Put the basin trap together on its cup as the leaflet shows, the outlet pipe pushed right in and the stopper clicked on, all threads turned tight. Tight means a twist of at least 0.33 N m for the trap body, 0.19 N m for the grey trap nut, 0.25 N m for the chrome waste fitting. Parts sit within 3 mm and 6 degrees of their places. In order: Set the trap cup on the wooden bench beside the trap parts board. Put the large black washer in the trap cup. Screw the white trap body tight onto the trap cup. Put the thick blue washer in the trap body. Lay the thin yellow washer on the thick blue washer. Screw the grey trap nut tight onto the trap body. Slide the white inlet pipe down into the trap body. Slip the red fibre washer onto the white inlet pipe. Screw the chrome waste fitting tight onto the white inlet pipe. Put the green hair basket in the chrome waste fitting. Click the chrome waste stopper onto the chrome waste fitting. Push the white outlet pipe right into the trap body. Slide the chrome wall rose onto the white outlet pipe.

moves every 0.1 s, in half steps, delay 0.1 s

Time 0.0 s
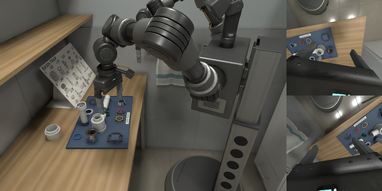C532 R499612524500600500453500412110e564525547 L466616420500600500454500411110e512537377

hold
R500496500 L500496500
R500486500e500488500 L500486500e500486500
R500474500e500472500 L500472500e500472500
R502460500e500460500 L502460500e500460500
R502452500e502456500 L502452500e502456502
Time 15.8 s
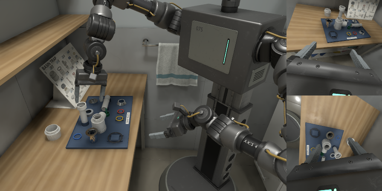C532 R440620431476597491410475465087e459524492 L510644419421550536542500591110e590604332

R397576540473576503500
R399576538471574503500
R400576536469576502500
R400576536467576502500
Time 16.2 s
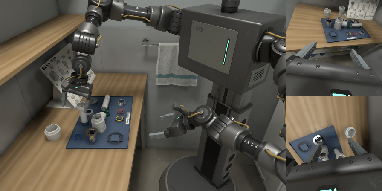C532 R419636440469595489406472521087e450542501 L510644419421550536542500591110e590604332

R400576534465576502500
R403578531463576501500
R410574524463574501500
R424568516465566500500
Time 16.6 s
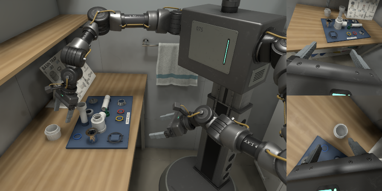C532 R399652447462591486433483572087e447559507 L510644419421550536542500591110e590604332

R446552504473548501500
R468538496482530501500
R485516491489514502500
hold
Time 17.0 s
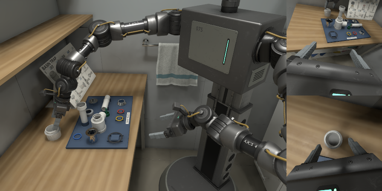C532 R387664450457589484463499593087e447572506 L510644419421550536542500591110e590604332

hold
hold
hold
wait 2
R500498498
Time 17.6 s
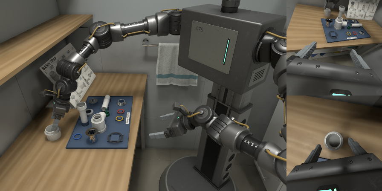C532 R386664450456588484465500594087e447573506 L510644419421550536542500591110e590604332

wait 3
R501512496
R501524492
R496536491
R485536491
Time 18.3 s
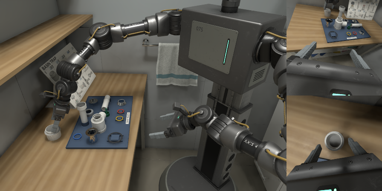C532 R387667449456588484465500594087e448575505 L510644419421550536542500591110e590604332

R485530495
R491522496
R494510499
hold
